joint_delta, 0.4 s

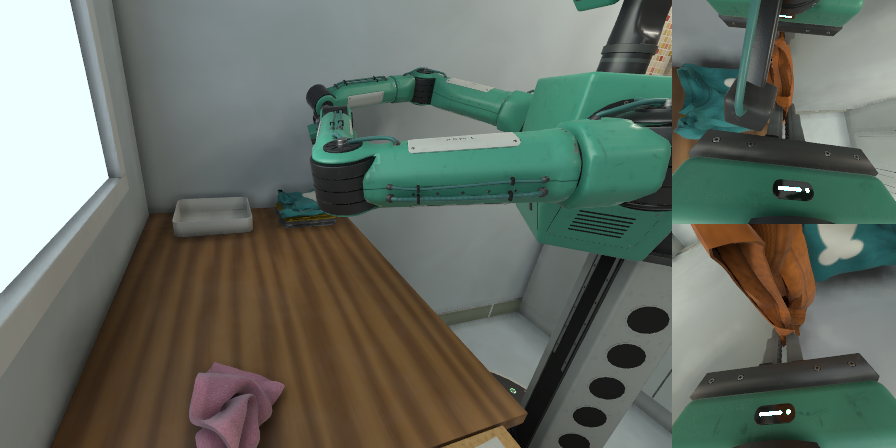R joints 101 30 -107 79 78 -105 -77, 690 -301 995, -1 -56 -83, 84 44 -31, 8. L joints 79 11 -80 85 86 -48 9, 622 -191 995, 13 -74 -66, -89 -37 25, 5. Torso joints 610. Base. Camera 347 763 1227, 25 -88 -41, -95 -30 8

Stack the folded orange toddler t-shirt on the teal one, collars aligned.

R488465500457490513465499 L495511498497486506515495
